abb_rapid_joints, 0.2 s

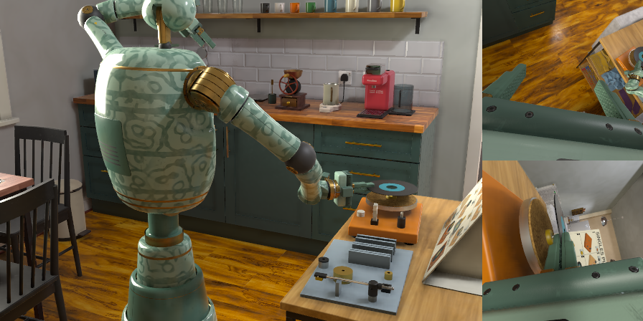R joints 49 30 -89 64 -14 -89 -117, 613 -339 124, 88 -48 0, 0 1 100, 1. L joints 18 124 16 121 -80 66 7, 411 320 582, 66 -16 -73, -24 -97 0, 110. Torso joints 421. Base. Camera -807 -1450 724, 59 76 -28, 79 -62 -1
T_ROB_R: MoveAbsJ [48.8,30.1,-89.0,63.6,-13.9,-89.1,-117.3], vmax, fine, tool0;
T_ROB_R: g_MoveTo 1.1;
T_ROB_L: MoveAbsJ [17.8,124.3,15.5,121.3,-79.9,65.7,6.7], vmax, fine, tool0;
T_ROB_L: g_MoveTo 110.0;
Set_torso [421.2];
Set_base [0.0,0.0,0.0];

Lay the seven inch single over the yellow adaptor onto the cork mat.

T_ROB_R: MoveAbsJ [48.8,29.5,-89.5,62.2,-14.6,-88.3,-116.6], vmax, fine, tool0;
T_ROB_R: g_MoveTo 0.0;
